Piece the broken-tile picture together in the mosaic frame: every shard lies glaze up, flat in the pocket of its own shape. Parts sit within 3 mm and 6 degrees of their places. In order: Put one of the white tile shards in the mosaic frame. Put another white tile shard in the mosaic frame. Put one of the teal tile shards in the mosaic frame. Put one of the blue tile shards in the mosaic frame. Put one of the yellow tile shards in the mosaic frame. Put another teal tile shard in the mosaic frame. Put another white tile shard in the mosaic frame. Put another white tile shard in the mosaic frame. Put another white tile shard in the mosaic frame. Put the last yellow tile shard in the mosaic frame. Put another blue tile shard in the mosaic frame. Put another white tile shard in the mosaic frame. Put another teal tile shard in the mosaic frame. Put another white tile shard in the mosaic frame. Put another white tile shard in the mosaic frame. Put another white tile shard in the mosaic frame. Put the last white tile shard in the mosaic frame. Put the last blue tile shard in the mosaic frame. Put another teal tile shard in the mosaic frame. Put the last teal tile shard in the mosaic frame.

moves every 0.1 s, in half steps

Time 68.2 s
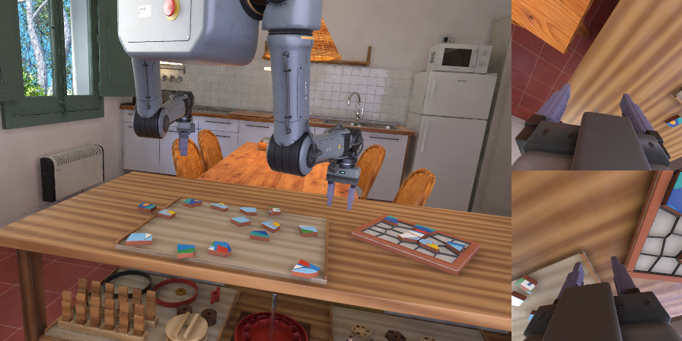C514 R574592520501600500591499458052e522537444 L430577620500600500526500403094e422536531

R400502523501476502500
R400502523501476502500
R398502524500478500500
R398502524500478500500
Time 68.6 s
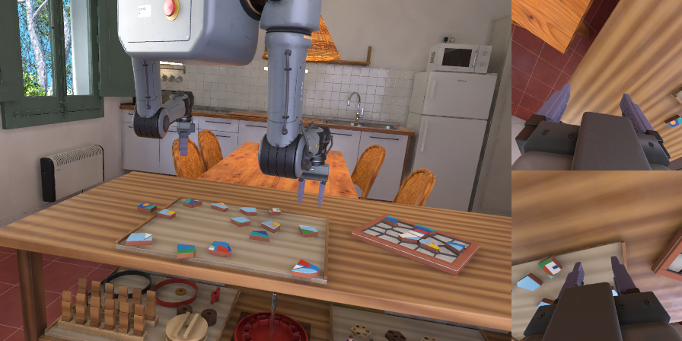C514 R548592526501600500597499477052e517538440 L430577620500600500526500403094e422536531

R402504522499478503500
R412508521499478503500
R423510518500478500500
R445510512500480500500
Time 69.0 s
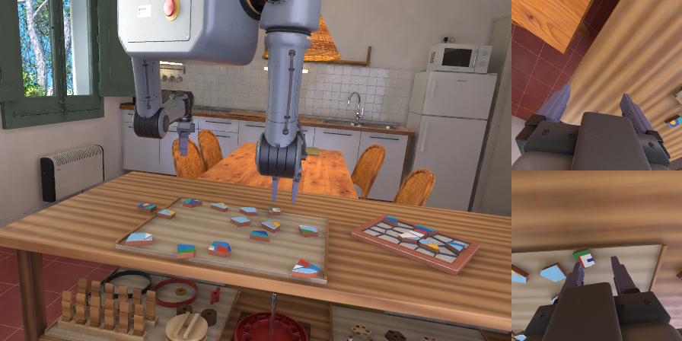C514 R528594530500600500600500494052e515538441 L430577620500600500526500403094e422536531

R464508507501486502500
R482504504501492502500
hold
hold
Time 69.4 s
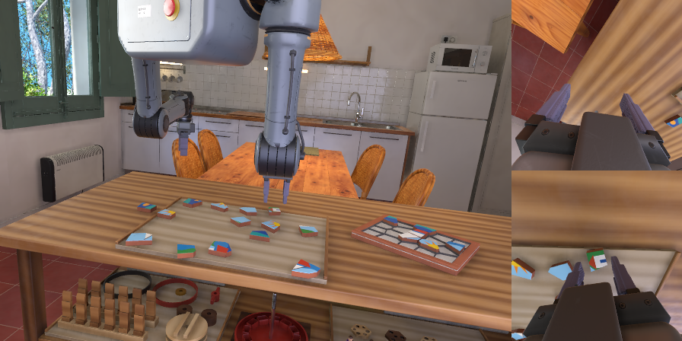C514 R523595531500600500600500501052e515538441 L430577620500600500526500403094e422536531

hold
R500514500
R500528500
R502530499
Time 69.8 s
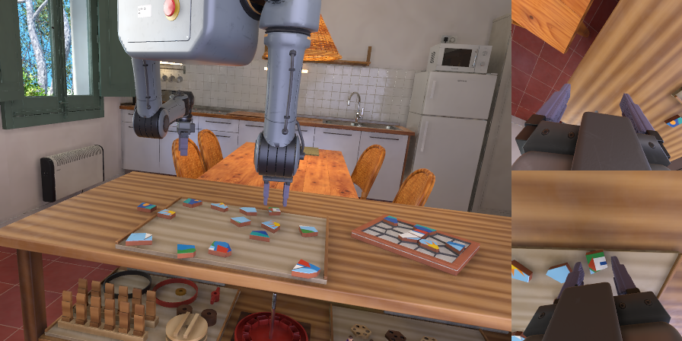C514 R524598531500600500600500501052e514538441 L430577620500600500526500403094e422536531

R502524499
R500516500
R500510500
R500504500
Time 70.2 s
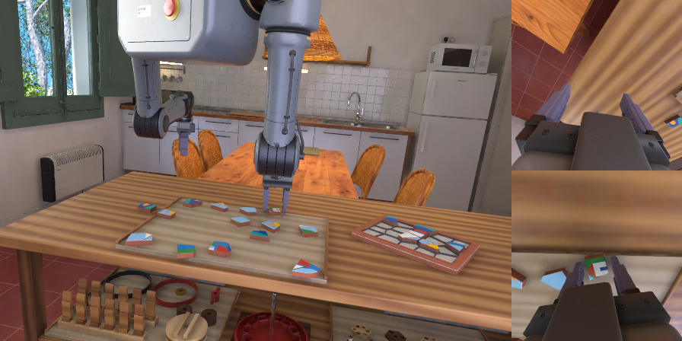C514 R524602531500600500600500501052e514538442 L430577620500600500526500403094e422536530

hold
R500500500500500500482
hold
hold
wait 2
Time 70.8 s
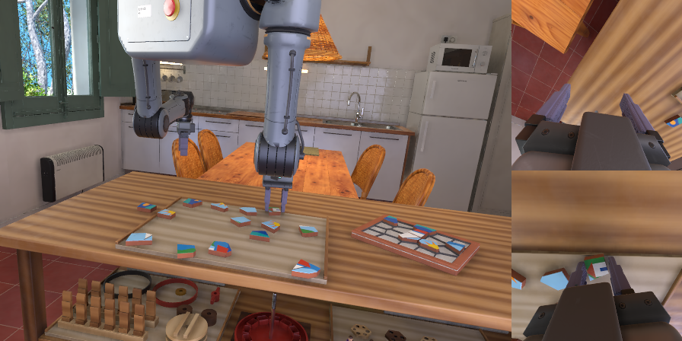C514 R524602531500600500600500501038e514538442 L430577620500600500526500403094e422536531

hold
R500498500
R500488500500500500496
R502474499500498500500
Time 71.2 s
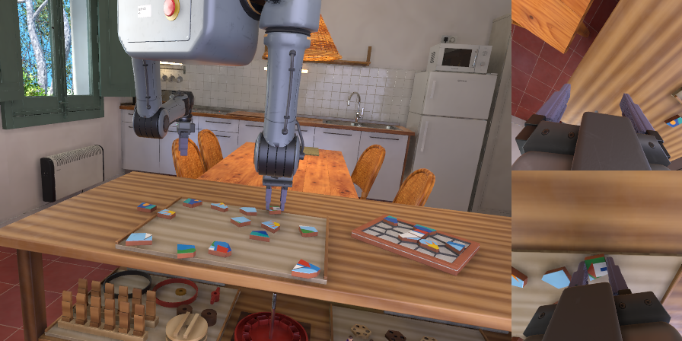C514 R524600531500600500600500501037e514538441 L430577620500600500526500403094e422536531

R511468496500494500500
R525466493500490500500
R544472486500484500500
R563478480500478500500
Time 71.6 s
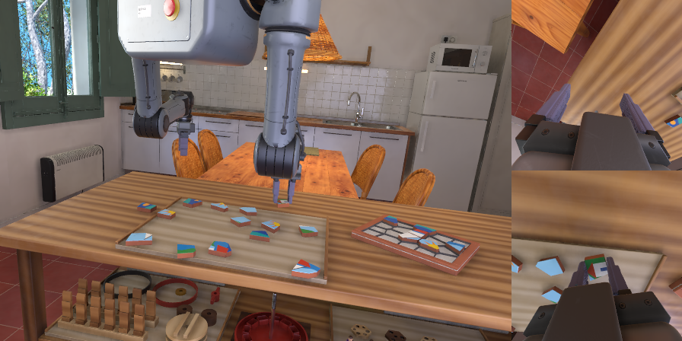C514 R531594529500600500599500511037e514538440 L430577620500600500526500403094e422536531

R582486473500474500500
R596492470500474500500
R599496469499476498500
R599498469499476498500
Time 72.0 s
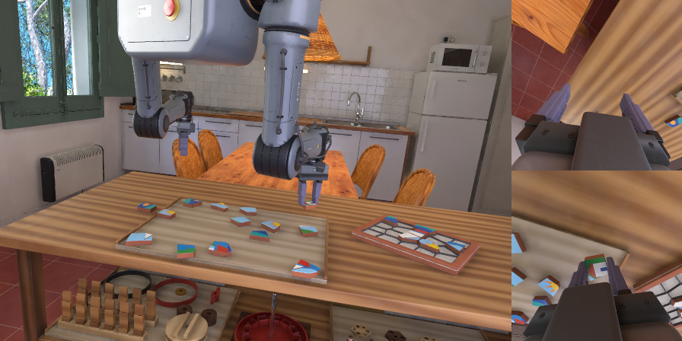C514 R549592523500600500596500528037e515538440 L430577620500600500526500403094e422536531

R601500468500476500500
R601500468500476500500
R599500469499476498500
R599500469499476498500
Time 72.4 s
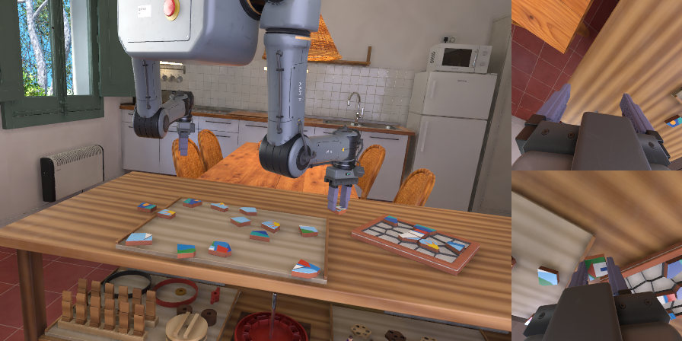C514 R574592515500600500588500548037e519537443 L430577620500600500526500403094e422536530

R601504468500476500500
R599506469500476500500
R589508471501476497500
R576508475501476497500
